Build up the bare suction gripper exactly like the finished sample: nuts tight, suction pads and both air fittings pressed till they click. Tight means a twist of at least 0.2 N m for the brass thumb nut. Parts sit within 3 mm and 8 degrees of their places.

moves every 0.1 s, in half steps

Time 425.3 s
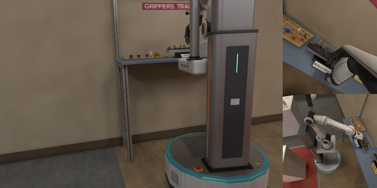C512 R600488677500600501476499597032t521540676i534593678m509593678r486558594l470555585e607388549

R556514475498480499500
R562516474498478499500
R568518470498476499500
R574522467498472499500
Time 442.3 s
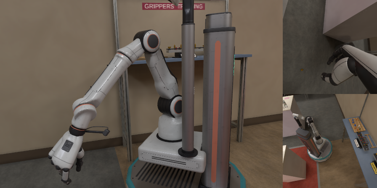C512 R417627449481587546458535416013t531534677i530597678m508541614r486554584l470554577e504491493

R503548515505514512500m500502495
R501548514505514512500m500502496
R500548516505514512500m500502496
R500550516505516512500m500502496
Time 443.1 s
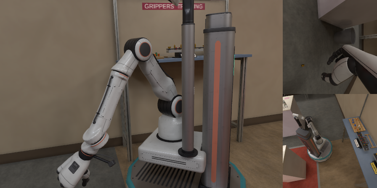C512 R417651457481580557432532434016t531534677i530597678m508546603r486554584l470554577e494500481

R497574523508524518500m500503496
R498576524508524518500m500503497
R498576524508522518500m500503497
R498578524508524518500m500503497
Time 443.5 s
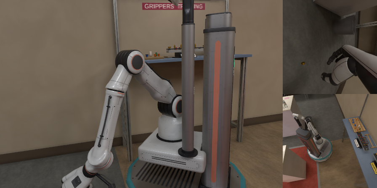C512 R417667462483574565418526449018t531534677i530597678m508550598r486554584l470554577e485513470

R498578526508524518500m500503497
R498578526508524518500m500503497
R499578527508524518500m500503497
R498576524508524518500m500503497
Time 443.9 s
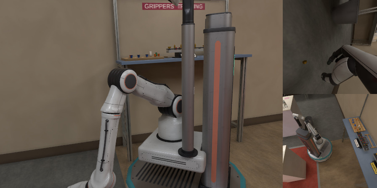C512 R417684468488569572407518467020t531534677i530597678m508554594r486554584l470554577e477532459

R498576524508524518500m500503497
R498576524509522516500
R498570524509522516500
R499556520507518513500
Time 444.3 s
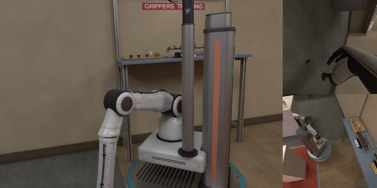C512 R417700474494563577401509486021t531534677i530597678m508557591r486554584l470554577e473553453

R498538512504512509500
R497518505
R501506503501500503500
hold
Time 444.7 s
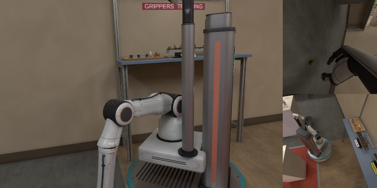C512 R416705475496561579400505491021t531534677i530597678m508557591r486554584l470554577e472560452

hold
R498516499
R497534496
R497546496500498500500
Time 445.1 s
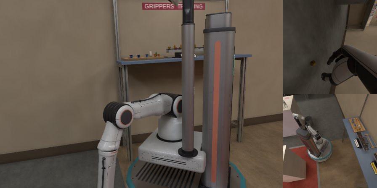C512 R416709475496561579401505491021t531534677i530597678m508557591r486554584l470554577e472564451

R498548495
R498548495497498501500
R498538495
R499522497499498502500
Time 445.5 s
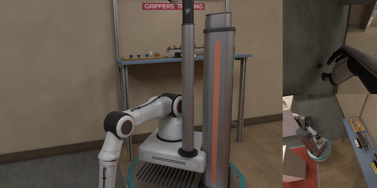C512 R416719474495561579401505490021t531534677i530597678m508557591r486554584l470554577e472574451

hold
hold
hold
hold
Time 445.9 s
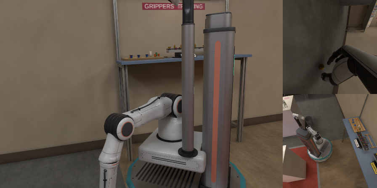C512 R416720474494561579401504490021t531534677i530597678m508557591r486554584l470554577e472575451

hold
R498498499
hold
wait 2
R500502500
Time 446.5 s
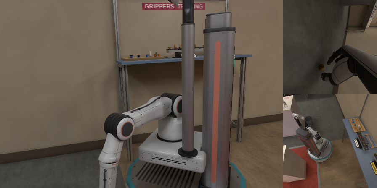C512 R415720474494561579401504490021t531534677i530597678m508557591r486554584l470554577e472575451

R502506501
R504508502
R503508499
R501510498
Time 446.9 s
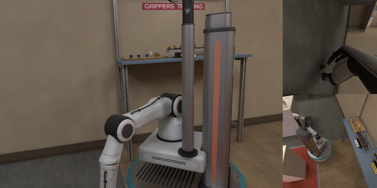C512 R416722474494561579401504490021t531534677i530597678m508557591r486554584l470554577e472577451

R500510500
R500510500
R500510500
R500508500
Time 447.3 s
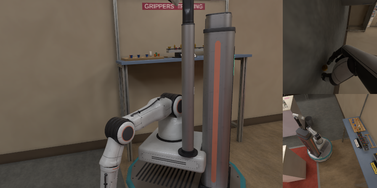C512 R416725474495561579401504490021t531534677i530597678m508557591r486554584l470554577e472580451

R500508500
R500506500
R500506500
R500504500
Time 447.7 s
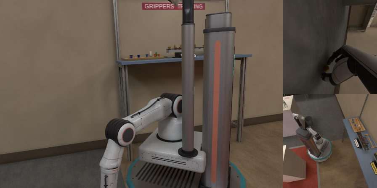C512 R416726474495561579401504490021t531534677i530597678m508557591r486554584l470554577e473582451

hold
R500502500
R500498500
hold
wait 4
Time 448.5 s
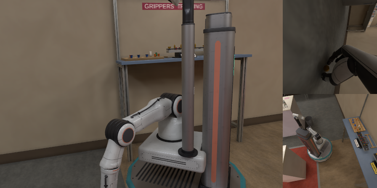C512 R416726474494561579401504490021t531534677i530597678m508557591r486554584l470554577e473582451

Rt499513500i501493501
hold
Ri501492501
Rt500506499i501492500
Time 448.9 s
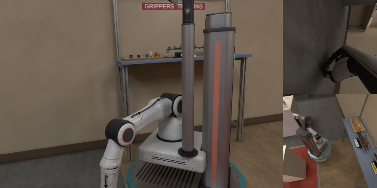C512 R416726474494561579401504490006t530546677i531591680m508557591r486554584l470554577e473582451

Rt500502500i501492500
Rt501502499
Rt501503499i500491499
Rt501504498i499490498
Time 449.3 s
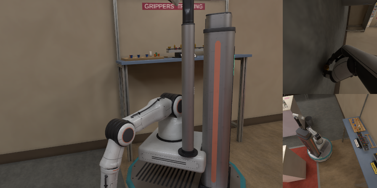C512 R415726474494561579401503490005t531546677i531589681m508557591r486554584l470554577e473582451

hold
Rt502506498
Rt503508498
Rt503510498
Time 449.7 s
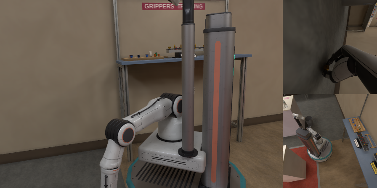C512 R416726474494561579401504490005t532546677i531588681m508557591r486554584l470554577e473582451

Rt503511498
R502500501t503512498
R502494501
R502488501
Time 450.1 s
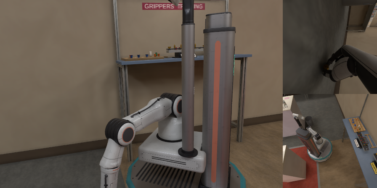C512 R416725474494561579401504490004t534548677i531589681m508557591r486554584l470554577e473581451

R502482501
R500478500t501508498
R500472500t501507497
R500474500
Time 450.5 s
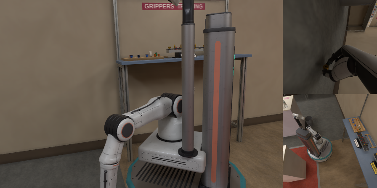C512 R416720474494562579401504489004t535548677i531589681m508557591r486554584l470554577e472576451

R500480500
R500486500
hold
hold
hold
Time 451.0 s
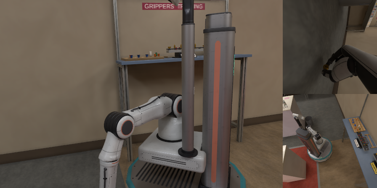C512 R416718474494562579401504490004t535548677i531589681m508557591r486554584l470554577e472574450

R494486506497506496500
R491470513498512492500
R485450519493518487500
R484438526490522485500
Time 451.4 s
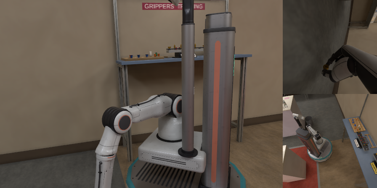C512 R415713476504563577401510497004t535548677i531589681m508557591r486554584l470554577e469567454

R481428526488524484500
R484428526486526484500
R487428525484524483500
R488428523482524483500
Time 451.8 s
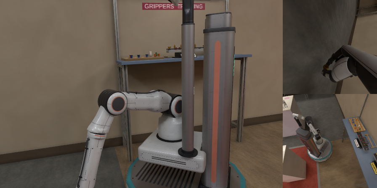C512 R413698481524569568403522513004t535548677i531589681m508557591r486554584l470554577e465550463

R487426520478522486500
R487424520477522488500
R487424520476520490500
R490424519475520491500
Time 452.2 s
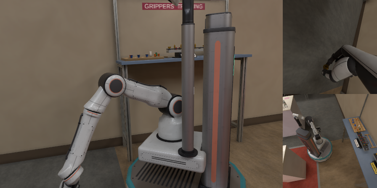C512 R411683485540576551408534522004t535548677i531589681m508557591r486554584l470554577e465533476

R488420518474518493500
R485418519472518494500
R484416521470518497500
R484416521470516500500
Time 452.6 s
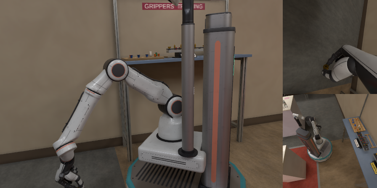C512 R408667487548583529413542526004t535548677i531589681m508557591r486554584l470554577e469518489

R484414521471516503500
R483414523472516506500
R482412525471514507500
R481410526472514510500
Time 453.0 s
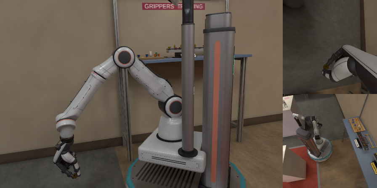C512 R405649491547588506414544525004t535548677i531589681m508557591r486554584l470554577e478505501

R482410529473514513500
R483410532474514515500
R483408536475514516500
R484408539477514517500
